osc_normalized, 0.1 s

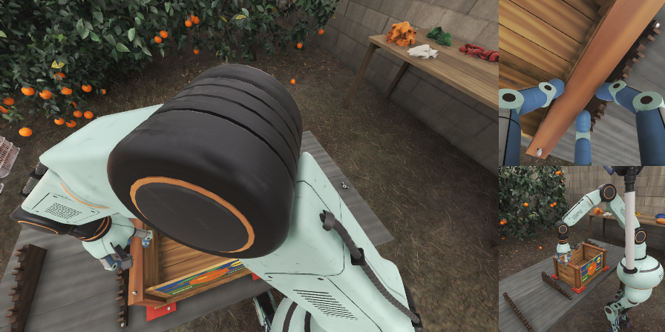R 282 431 184, 2 -1 -100, -1 100 -1, 37, tips 0 -30 147, 20 14 146, -21 14 146. Base. Head -18 52. Camera 44 186 721, 59 -20 -79, -32 -95 0

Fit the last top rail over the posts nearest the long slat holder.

[0.000, 0.000, 0.000, 0.000, 0.000, 0.000, 0.69, 0.000, -0.024, 0.013, 0.027, 0.017, 0.006, -0.023, 0.012, 0.010, 0.000, 0.000, 0.000, 0.000, 0.000]
